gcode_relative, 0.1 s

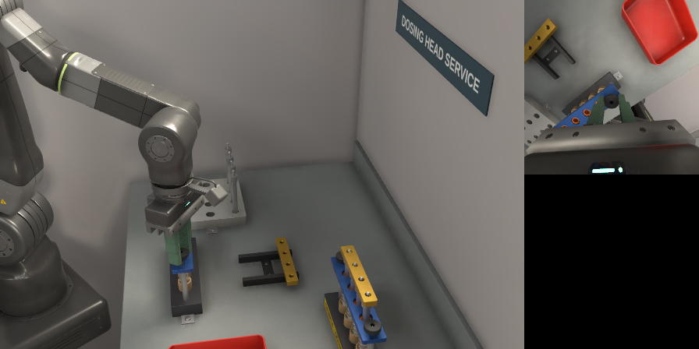R 220 -339 135, 0 0 -100, -92 -38 0, 24. Camera -255 -1082 809, 58 64 -51, 73 -68 -2

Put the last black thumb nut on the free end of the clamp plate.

G91 G1 X-0.3 Y0.5 Z-2.7 A0.0 B0.0 C0.0 S0.4
